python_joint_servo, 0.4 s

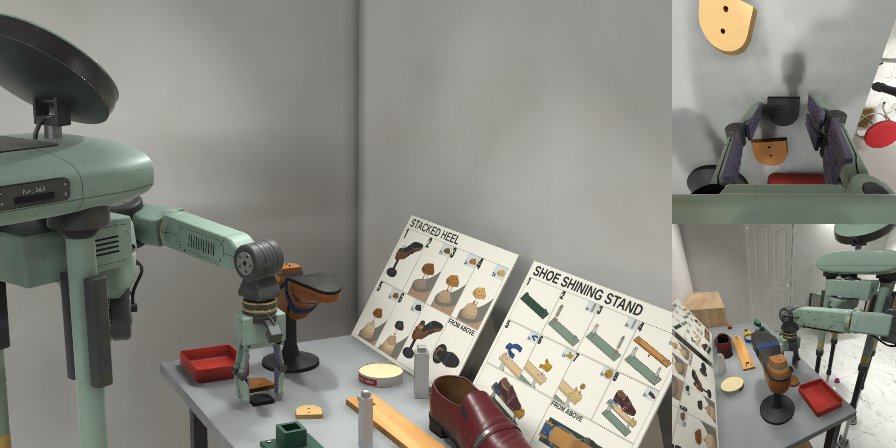R joints -50 102 84 142 77 84 23, 501 -113 29, 0 0 -100, -91 42 0, 58. Torso joints 604. Camera -824 -1414 731, 75 63 -21, 64 -76 0
arm.servo_j([-0.875, 1.788, 1.460, 2.476, 1.349, 1.469, 0.405])
arm.gripper.move(0.058)
torso.move(0.604)

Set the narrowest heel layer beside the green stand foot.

arm.servo_j([-0.908, 1.866, 1.214, 2.382, 1.111, 1.590, 0.473])
arm.gripper.move(0.065)
